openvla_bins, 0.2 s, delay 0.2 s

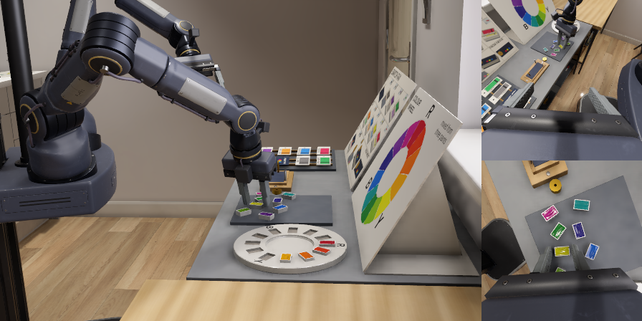R 36 89 1347, 17 83 53, 91 7 -41, 39. L -108 -187 1623, 29 82 -50, -94 16 -29, 110. Camera 453, -4 -97 -25

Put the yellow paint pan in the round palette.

128 128 128 128 128 128 0 128 128 128 128 128 128 255
